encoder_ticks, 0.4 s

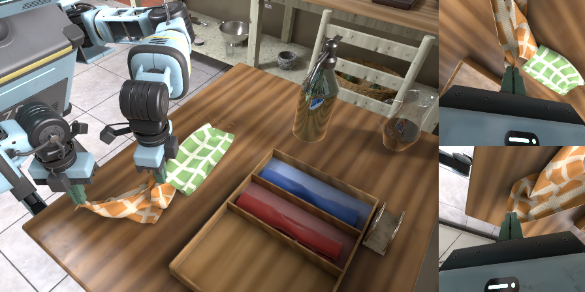R joints 131 30 -88 111 97 -93 -46, 459 -92 861, 0 -1 -100, 79 62 0, 1. L joints 138 13 -96 75 -77 90 90, 581 44 891, 0 0 -100, -49 87 0, 2. Torso joints 282. Base. Camera 962 -244 1446, -43 56 -71, 80 60 0
3539,2386,1045,3316,3149,990,1523,1,3618,2198,955,2901,1172,3077,3077,2,282,0,0,2048

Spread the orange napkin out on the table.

3568,2391,1077,3272,3184,948,1320,0,3651,2231,959,2940,1198,3098,3225,5,282,0,0,2048
